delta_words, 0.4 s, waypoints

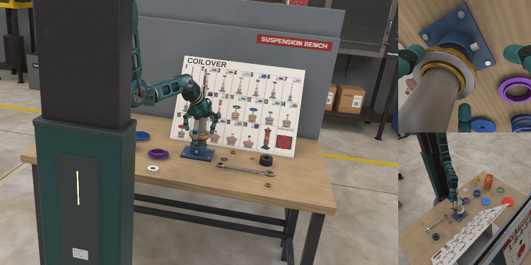R 47 579 1430, 4 98 20, -94 10 -32, 100, tips 0 -58 153, 50 29 153, -51 30 153. Base. Camera 692, 3 37 93, 100 -9 0

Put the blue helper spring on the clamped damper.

R left 14 up 24 near 40 tipaway 0t500499500i501501500m501500500 B500500500
